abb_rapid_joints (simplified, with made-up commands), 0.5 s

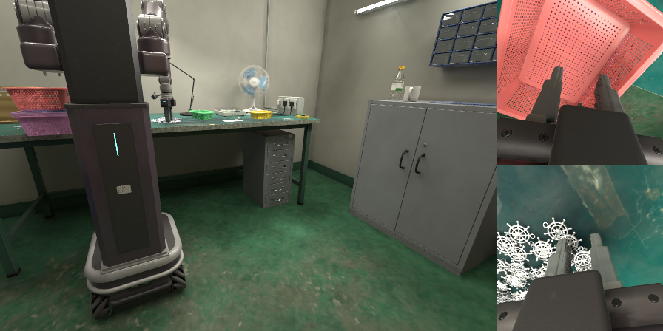R joints 14 49 39 95 1 -2 106, 355 -262 776, -1 0 -100, -86 51 1, 27. L joints 12 8 21 127 -1 24 0, 327 244 1013, -1 1 -100, 19 -98 -1, 41. Torso joints 770. Base. Camera -1108 -65 963, 84 -43 -32, -45 -89 2
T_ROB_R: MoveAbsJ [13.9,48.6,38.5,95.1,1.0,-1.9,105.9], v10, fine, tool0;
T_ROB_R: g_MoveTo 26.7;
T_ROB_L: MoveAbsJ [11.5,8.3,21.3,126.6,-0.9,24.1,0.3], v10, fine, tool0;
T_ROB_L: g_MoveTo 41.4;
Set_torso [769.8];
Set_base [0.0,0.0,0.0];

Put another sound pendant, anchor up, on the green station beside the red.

T_ROB_R: MoveAbsJ [13.9,36.6,44.3,96.4,-0.7,3.1,107.6], v100, fine, tool0;
T_ROB_R: g_MoveTo 20.8;
T_ROB_L: MoveAbsJ [11.5,8.5,21.0,126.8,-0.9,24.2,0.3], v10, fine, tool0;
Set_base [-0.1,-0.2,0.0];
